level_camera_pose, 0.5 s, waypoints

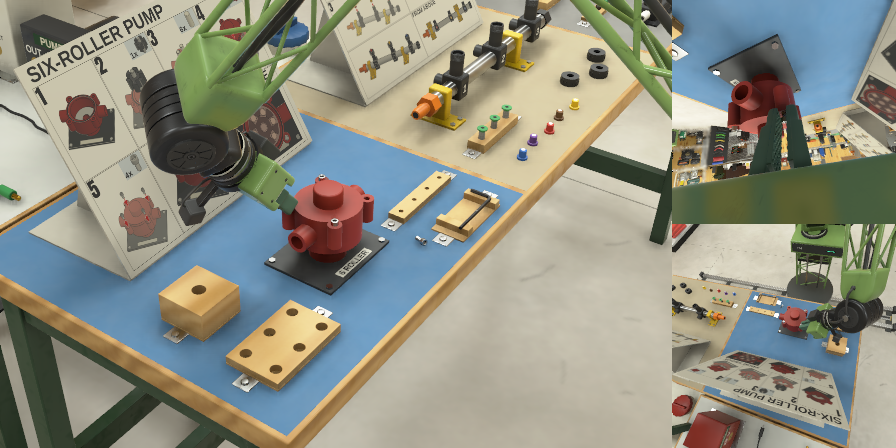R -55 709 1013, 44 78 46, -73 0 69, 9. Camera 795, 1 59 81, 100 -1 0
R486677503544578546427500569009

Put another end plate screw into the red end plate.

R486677503543578546427500569024
